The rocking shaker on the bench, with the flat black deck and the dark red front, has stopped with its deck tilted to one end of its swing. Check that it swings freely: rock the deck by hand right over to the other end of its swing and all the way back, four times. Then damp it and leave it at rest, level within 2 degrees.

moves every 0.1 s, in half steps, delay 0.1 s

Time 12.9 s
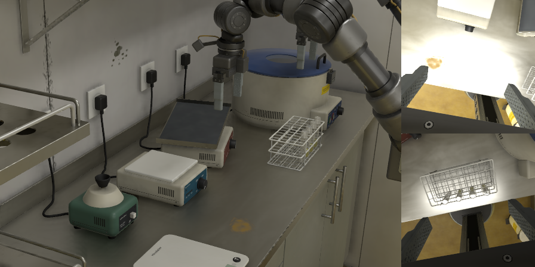C522 R583637737500600500544500590110e636571770 L520640653500600500544500590110e568573610

hold
L502502514503500503500
L503504537506500506500e501500496
L506508565511502513500e497502497
L509512587516502518500e491510497
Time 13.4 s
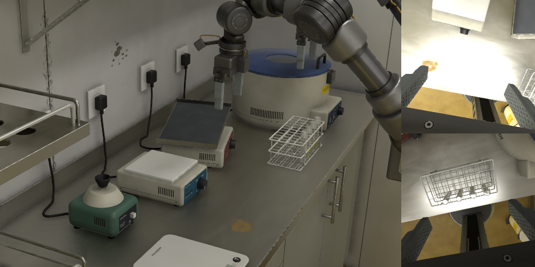C522 R583637737500600500544500590110e636571770 L521641657497600503544499590110e567573610

L511516601519502519500e485516500
L510520604521502519500e482516508
L510522604521504520500e478520516
L510526604519504521500e473526521
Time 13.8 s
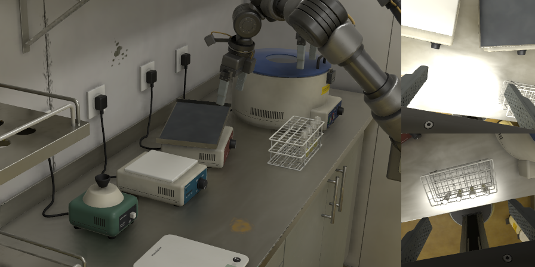C522 R583637737500600500544500590110e636571770 L523645678484598515546494588110e565575611

L510530602519504521500e474526529
L510534602521502520500e476524537
L510542596521502520500e477524539
L508548592519502521500
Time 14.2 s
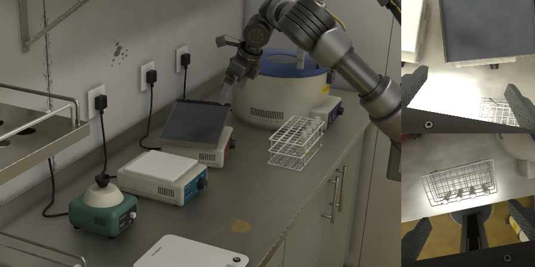C522 R583637737500600500544500590110e636571770 L525651698470591528549489586110e560580617

L508546577516504518500e469540539
L505540555513502515500e460554525
L501526529509502510500e466548513
L501512510e482526504
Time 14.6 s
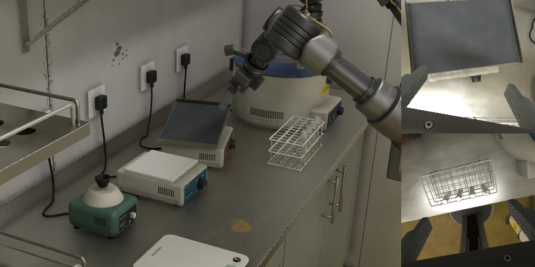C522 R583637737500600500544500590110e636571770 L526660712461584538552486584110e554587625

hold
L502498499
hold
L497504503
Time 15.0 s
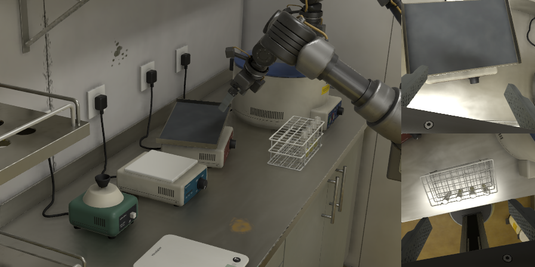C522 R583637737500600500544500590110e636571770 L526660713460583539553486584110e552591626

L482514508
L466528517
L452542528
L444552535
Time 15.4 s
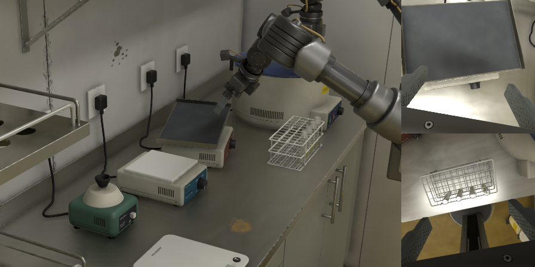C522 R583637737500600500544500590110e636571770 L522664715460583539553486584110e550593628

L442558535e484544541
L447558532e486542540
L462554525
L476548518500498500500
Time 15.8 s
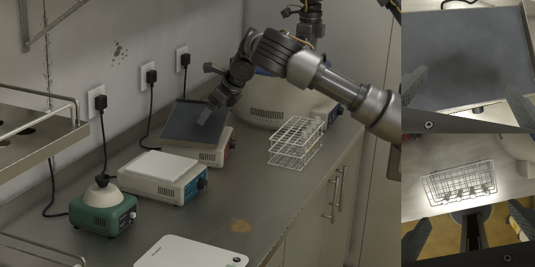C522 R583637737500600500544500590110e636571770 L510676722460583539552486584110e547602635

L491536511
L498524507
L501512504494500502500
L501514504486502502500e505506528
